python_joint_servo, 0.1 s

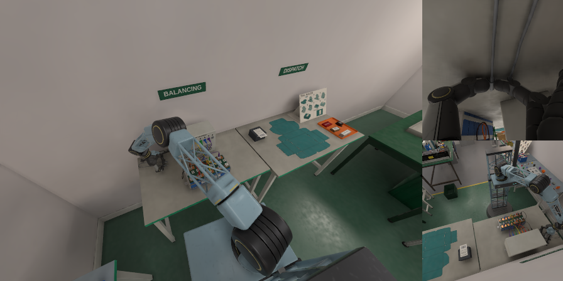R joints -22 72 18 66 -43 65 74, 771 320 7, -1 -42 -91, 95 -29 13, 6, tips 0 -17 158, 30 125 157, 0 12 160, -30 124 157. Torso joints 600. Camera 16 177 954, 67 -23 -71, -33 -94 0
arm.servo_j([-0.386, 1.261, 0.308, 1.144, -0.742, 1.133, 1.297])
arm.gripper.move(0.006)
arm.move_thumb(0.000, -0.017, 0.158)
arm.move_index(0.030, 0.125, 0.157)
arm.move_middle(0.000, 0.012, 0.160)
arm.move_ring(-0.030, 0.124, 0.157)
torso.move(0.600)

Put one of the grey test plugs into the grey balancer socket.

arm.servo_j([-0.386, 1.264, 0.306, 1.141, -0.744, 1.133, 1.298])
arm.gripper.move(0.000)
arm.move_thumb(0.000, -0.014, 0.158)
arm.move_index(0.030, 0.124, 0.157)
arm.move_middle(0.000, 0.010, 0.159)
arm.move_ring(-0.030, 0.124, 0.158)
